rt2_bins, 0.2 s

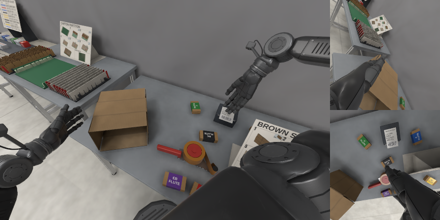R 279 -440 334, 32 83 -45, -16 -42 -89, 23, tips 55 104 74, 25 135 106, 5 149 107, -16 136 106, -36 115 94. L 481 38 294, 5 -99 -12, -97 -8 23, 23, tips 56 -104 74, 25 -135 106, 4 -148 107, -16 -136 106, -36 -114 95. Base. Head -32 46. Camera 64 -45 669, 58 -37 -73, -53 -85 1

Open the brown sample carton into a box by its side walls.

0 146 153 109 103 116 149 194 128 128 128 128 128 128 128 128 128 128 128 128 128 128 128 137 128 121 128 128 128 194 128 128 128 128 128 128 128 128 128 128 128 128 128 128 128 128 128 128 128 128
